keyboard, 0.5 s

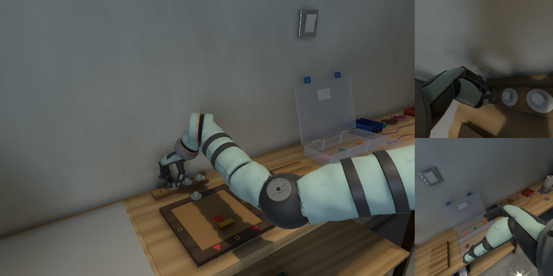R 657 31 617, -81 57 9, 26 22 94, 81, tips 13 -10 103, 18 89 104, 3 90 105. L -116 385 636, -1 100 0, 97 1 -26, 5, tips 13 -28 104, 21 -46 106, 5 -45 105. Base. Camera 413, -2 37 93, 100 5 0

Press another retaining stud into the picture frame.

R> a1 L> d7 r24 s2 e1 x5 index 0 1 0
